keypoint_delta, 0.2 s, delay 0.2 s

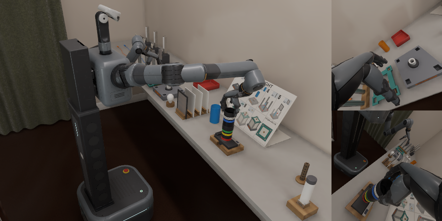R 308 692 1166, 1 100 1, -56 0 83, 51, tips 16 14 124, 27 80 125, 6 82 124, -13 40 60. L -85 732 1813, 0 100 0, -84 0 -54, 96, tips 17 13 122, 29 -106 123, 6 -107 125, -18 -107 121. Base. Camera 902, 0 51 86, 100 0 0

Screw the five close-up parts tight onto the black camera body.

R501502499443500505556499495t501512499i500493499m500492499r500500497 L500500500 B500500500
